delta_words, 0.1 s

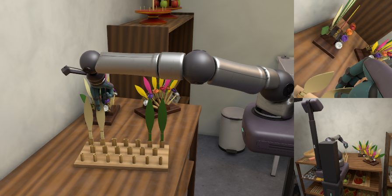R -190 431 1043, 0 100 0, 9 0 100, 0, tips 17 41 124, 22 53 123, 5 53 121, -10 40 67, -22 39 60. Base. Camera 619, 0 35 94, 100 1 0

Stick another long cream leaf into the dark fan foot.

R right 1 up 7 tipaway 0t501517493i499491495m500491494r500500500l500500500 B500500500
